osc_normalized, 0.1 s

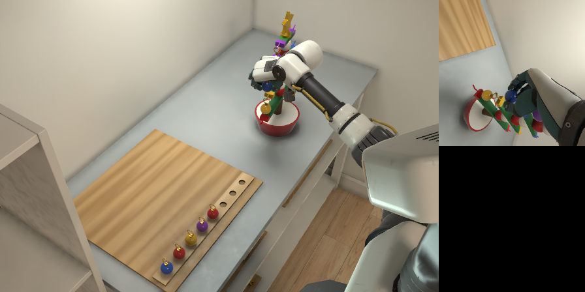R 513 -674 257, 13 -48 -87, 97 26 0, 28, tips 15 25 124, 21 68 125, 4 69 125, -12 63 122, -27 66 109. Base. Camera 62 316 1074, 38 -60 -70, -85 -53 0

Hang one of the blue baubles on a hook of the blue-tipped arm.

[0.008, -0.036, -0.007, 0.000, 0.000, 0.000, 0.73, 0.000, 0.000, 0.000, 0.000, 0.000, 0.000, 0.000, 0.000, 0.000, 0.000, 0.000, 0.000, 0.000, 0.000, 0.000, 0.000, 0.000, 0.000]
